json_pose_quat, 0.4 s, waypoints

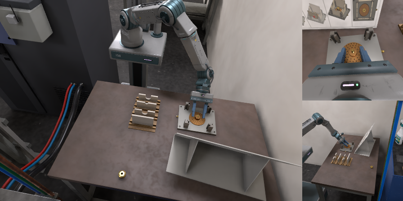R 524 471 864, 76 0 -65, 0 -100 0, 44. Base. Camera 1125 284 1624, -65 -7 -76, -17 98 5
{"arm": {"position": [0.524, 0.471, 0.864], "rotation": [0.001, -0.908, 0.002, -0.420], "gripper": 0.044}, "base": [0.000, 0.000, 0.000]}

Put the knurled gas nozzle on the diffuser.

{"arm": {"position": [0.553, 0.427, 0.912], "rotation": [0.008, -0.907, -0.013, -0.420], "gripper": 0.048}}
